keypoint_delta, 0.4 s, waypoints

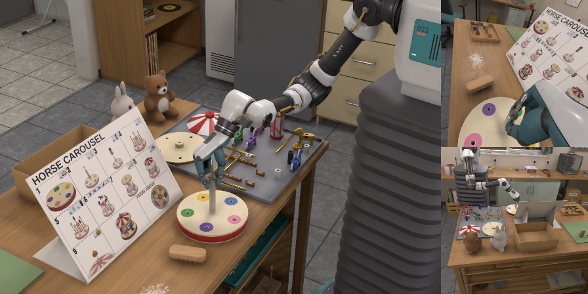R -25 930 1282, 11 94 -32, -94 0 -33, 4, tips 13 33 124, 16 61 126, 7 43 65, -10 41 57, -21 40 52. Base. Camera 1860, 0 54 84, 100 0 0

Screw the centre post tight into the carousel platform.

R535500497429499488440499522t504513496i503483494m500501498r499502499l500502498 B500500500
